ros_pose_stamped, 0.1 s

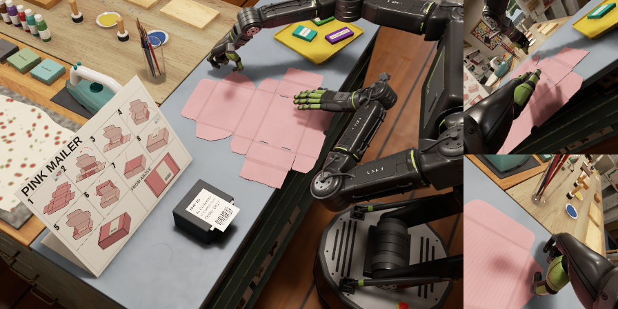R 689 -171 899, -16 2 -99, 97 -17 -16, 29, tips 16 17 107, 16 77 107, 6 44 74, -10 40 66, -21 39 60. L 344 -75 882, 19 -5 -98, -95 26 -19, 29, tips 55 -104 74, 27 -144 97, 5 -153 102, -17 -145 98, -40 -123 85. Base. Camera 341 941 1955, 18 -59 -79, -96 -28 -1
right_pose: {position: {x: 0.6886, y: -0.1710, z: 0.8992}, orientation: {x: -0.763, y: -0.642, z: 0.057, w: 0.058}}
right_gripper: {position: 0.0287}
right_thumb: {thumb_x: 0.0155, thumb_y: 0.0167, thumb_z: 0.1070}
right_index: {index_x: 0.0161, index_y: 0.0770, index_z: 0.1074}
right_middle: {middle_x: 0.0060, middle_y: 0.0436, middle_z: 0.0741}
right_ring: {ring_x: -0.0098, ring_y: 0.0401, ring_z: 0.0663}
right_little: {little_x: -0.0215, little_y: 0.0390, little_z: 0.0596}
left_pose: {position: {x: 0.3441, y: -0.0749, z: 0.8822}, orientation: {x: -0.604, y: 0.791, z: -0.075, w: 0.061}}
left_gripper: {position: 0.0294}
left_thumb: {thumb_x: 0.0553, thumb_y: -0.1040, thumb_z: 0.0741}
left_index: {index_x: 0.0266, index_y: -0.1436, index_z: 0.0969}
left_middle: {middle_x: 0.0046, middle_y: -0.1533, middle_z: 0.1017}
left_ring: {ring_x: -0.0173, ring_y: -0.1450, ring_z: 0.0975}
left_little: {little_x: -0.0398, little_y: -0.1227, little_z: 0.0854}
base: {forward: 0.0000, left: 0.0000, turn_left: 0.000}

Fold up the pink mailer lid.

right_pose: {position: {x: 0.6895, y: -0.1714, z: 0.8997}, orientation: {x: -0.765, y: -0.639, z: 0.057, w: 0.059}}
right_gripper: {position: 0.0284}
right_thumb: {thumb_x: 0.0156, thumb_y: 0.0165, thumb_z: 0.1069}
right_index: {index_x: 0.0161, index_y: 0.0765, index_z: 0.1074}
right_middle: {middle_x: 0.0061, middle_y: 0.0436, middle_z: 0.0742}
right_ring: {ring_x: -0.0099, ring_y: 0.0401, ring_z: 0.0664}
right_little: {little_x: -0.0212, little_y: 0.0390, little_z: 0.0600}
left_pose: {position: {x: 0.3441, y: -0.0750, z: 0.8822}, orientation: {x: -0.604, y: 0.791, z: -0.075, w: 0.061}}
left_thumb: {thumb_x: 0.0553, thumb_y: -0.1038, thumb_z: 0.0741}
left_index: {index_x: 0.0267, index_y: -0.1439, index_z: 0.0966}
left_ring: {ring_x: -0.0172, ring_y: -0.1452, ring_z: 0.0974}
base: {forward: -0.0001, left: 0.0000, turn_left: 0.000}
